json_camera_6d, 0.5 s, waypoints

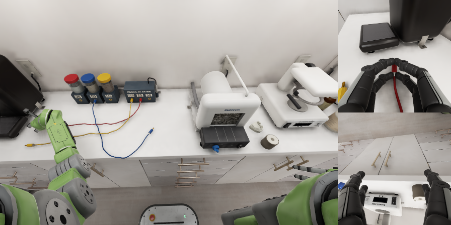R 612 250 565, 15 21 97, -99 2 15, 126, tips 18 -74 147, 18 74 147, -18 74 147, -18 -74 147. L -740 60 771, -81 14 57, 30 -74 60, 0, tips 18 4 145, 18 -6 145, -18 -9 146, -18 9 146. Base. Camera 676, 0 -63 -78
{"right": {"position": [0.612, 0.250, 0.565], "rotation": [-0.017, 0.977, -0.212, -0.989, 0.015, 0.149], "gripper": 0.126, "thumb": [0.018, -0.074, 0.147], "index": [0.018, 0.074, 0.147], "middle": [-0.018, 0.074, 0.147], "ring": [-0.018, -0.074, 0.147]}, "left": {"position": [-0.740, 0.060, 0.771], "rotation": [-0.508, -0.656, -0.559, 0.301, -0.743, 0.598], "gripper": 0.000, "thumb": [0.018, 0.004, 0.145], "index": [0.018, -0.006, 0.145], "middle": [-0.018, -0.009, 0.146], "ring": [-0.018, 0.009, 0.146]}, "base": [0.000, 0.000, 0.000]}

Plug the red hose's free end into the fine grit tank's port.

{"right": {"position": [0.612, 0.250, 0.565], "rotation": [-0.017, 0.977, -0.212, -0.989, 0.014, 0.148], "gripper": 0.126, "thumb": [0.018, -0.074, 0.147], "index": [0.018, 0.074, 0.147], "middle": [-0.018, 0.074, 0.147], "ring": [-0.018, -0.074, 0.147]}, "left": {"position": [-0.706, 0.018, 0.752], "rotation": [-0.439, -0.768, -0.467, 0.568, -0.640, 0.518], "gripper": 0.000, "thumb": [0.018, -0.015, 0.134], "index": [0.018, 0.024, 0.127], "middle": [-0.018, 0.021, 0.128], "ring": [-0.018, -0.021, 0.128]}, "base": [0.000, 0.000, 0.000]}
